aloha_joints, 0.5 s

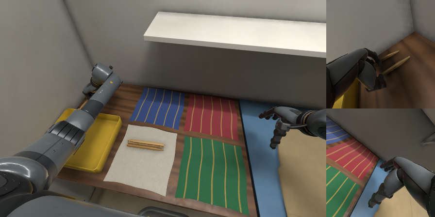R joints 58 110 -69 128 -110 42 -130, 462 -294 187, 0 0 -100, 100 -1 0, 96, tips 17 -13 122, 29 106 123, 6 107 125, -18 107 121. L joints 35 30 -14 53 1 -90 99, 620 498 21, 1 -3 -100, 10 -99 3, 9, tips 17 -28 107, 26 -65 109, 6 -43 75, -13 -40 67. Torso joints 678. Base. Head 11 50. Camera 125 16 628, 62 13 -77, 20 -98 0
[0.611, 0.528, -0.250, 0.928, 0.017, -1.570, 1.732, 0.10, 0.017, -0.028, 0.107, 0.026, -0.065, 0.109, 0.006, -0.043, 0.075, -0.013, -0.040, 0.067, 1.007, 1.922, -1.203, 2.235, -1.926, 0.731, -2.274, 1.00, 0.017, -0.013, 0.122, 0.029, 0.106, 0.123, 0.006, 0.107, 0.125, -0.018, 0.107, 0.121, 0.678, 0.000, 0.000, 0.000, 0.199, 0.881]

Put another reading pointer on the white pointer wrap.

[0.627, 0.512, -0.269, 0.853, 0.012, -1.509, 1.756, 0.10, 0.018, -0.028, 0.107, 0.026, -0.064, 0.109, 0.006, -0.043, 0.074, -0.013, -0.040, 0.066, 1.007, 1.922, -1.203, 2.235, -1.926, 0.731, -2.275, 1.00, 0.017, -0.013, 0.122, 0.029, 0.106, 0.124, 0.006, 0.107, 0.125, -0.018, 0.107, 0.121, 0.678, 0.000, 0.000, 0.000, 0.200, 0.881]
